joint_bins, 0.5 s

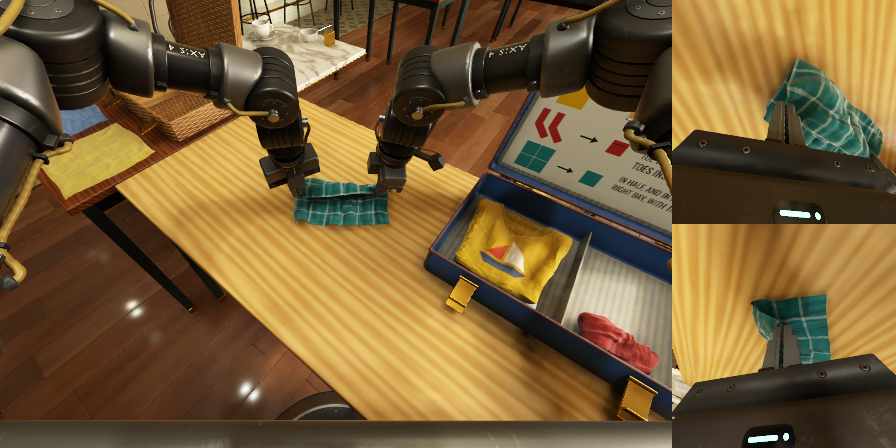R joints 107 11 -122 90 -55 5 79, 607 -104 73, 22 7 -97, -97 0 -22, 2. L joints 107 8 -121 89 -59 4 14, 601 93 73, 23 0 -97, 38 -92 9, 2. Torso joints 647. Base. Head 0 52. Camera 125 0 555, 61 0 -79, 0 -100 0

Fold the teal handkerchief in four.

122 131 128 142 129 114 136 0 122 131 128 143 129 114 138 7 128 128 128 128 128 128
